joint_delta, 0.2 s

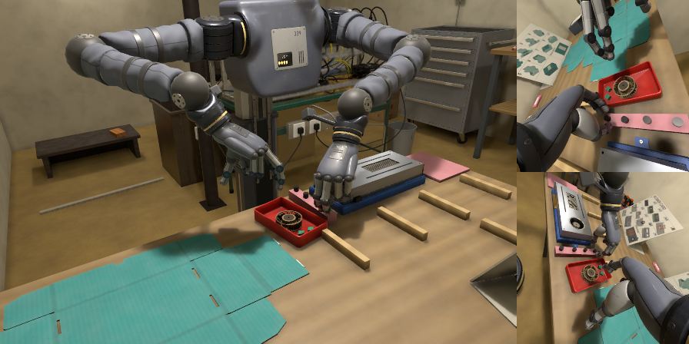R joints 79 87 -89 115 102 -47 -28, 444 -340 114, 0 0 -100, 67 75 0, 96, tips 15 -12 123, 24 106 124, 6 107 125, -10 40 67, -21 39 60. L joints 81 -2 -100 73 71 -43 22, 520 -193 47, 0 0 -100, -48 88 1, 20, tips 15 -29 125, 24 -64 125, 6 -65 125, -9 -40 66, -21 -39 60. Torso joints 717. Base. Camera 1061 -686 468, -78 46 -43, 53 85 -4

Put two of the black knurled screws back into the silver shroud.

R499500500500500501500500t500500500i499499500m500500500r500500499l500500500 L479502514499472493499499t500500500i500500500m500500500r500500500l500500500
